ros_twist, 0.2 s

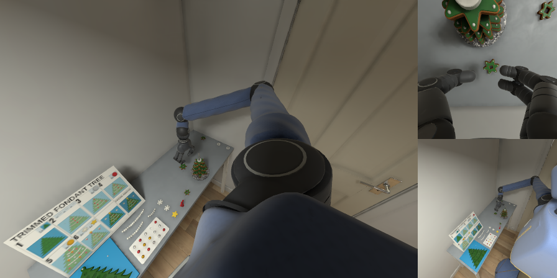R 607 -510 114, 5 1 -100, 4 100 2, 44, tips 0 -34 159, 15 32 160, -15 33 160. Base. Head -55 43. Camera 104 -79 899, 42 -60 -68, -82 -57 0

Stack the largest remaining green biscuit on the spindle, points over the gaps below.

twist: {linear: {x: 0.075, y: 0.049, z: -0.157}, angular: {x: 0.00, y: 0.19, z: 0.19}}
gripper: {position: 0.044}
thumb: {thumb_x: 0.000, thumb_y: 0.000, thumb_z: 0.000}
index: {index_x: 0.000, index_y: 0.000, index_z: 0.000}
middle: {middle_x: 0.000, middle_y: 0.000, middle_z: 0.000}
cmd_vel: {linear: {x: 0.000, y: 0.000}, angular: {z: 0.00}}
head: {pan: 0.00, tilt: 0.00}
